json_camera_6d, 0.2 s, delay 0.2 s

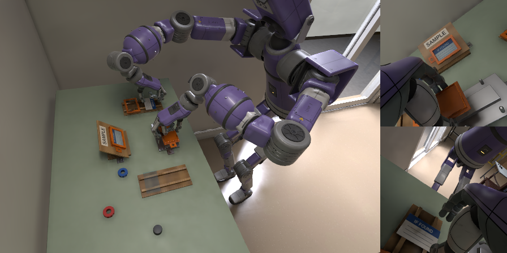R -164 -116 960, -10 68 73, 95 -15 27, 49, tips 15 15 124, 23 79 125, 6 79 125, -10 40 66. L -80 17 826, -10 68 72, 93 -19 31, 53, tips 15 -13 124, 23 -81 125, 6 -81 125, -10 -41 61. Camera 690, 10 -68 -72
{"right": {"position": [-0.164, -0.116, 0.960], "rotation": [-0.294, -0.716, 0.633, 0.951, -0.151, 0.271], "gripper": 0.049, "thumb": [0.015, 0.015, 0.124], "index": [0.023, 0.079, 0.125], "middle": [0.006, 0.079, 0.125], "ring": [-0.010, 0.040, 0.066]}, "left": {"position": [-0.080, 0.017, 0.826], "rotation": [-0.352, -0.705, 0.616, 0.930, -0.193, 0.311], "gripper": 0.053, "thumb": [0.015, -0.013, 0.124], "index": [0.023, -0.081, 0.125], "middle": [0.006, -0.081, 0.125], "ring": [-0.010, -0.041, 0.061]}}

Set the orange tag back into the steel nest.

{"right": {"position": [-0.164, -0.115, 0.960], "rotation": [-0.294, -0.716, 0.633, 0.951, -0.151, 0.271], "gripper": 0.049, "thumb": [0.015, 0.015, 0.124], "index": [0.023, 0.079, 0.125], "middle": [0.006, 0.079, 0.125], "ring": [-0.010, 0.040, 0.066]}, "left": {"position": [-0.098, 0.002, 0.874], "rotation": [-0.335, -0.709, 0.620, 0.937, -0.180, 0.301], "gripper": 0.038, "thumb": [0.015, -0.018, 0.124], "index": [0.023, -0.079, 0.125], "middle": [0.006, -0.079, 0.125], "ring": [-0.010, -0.041, 0.061]}}
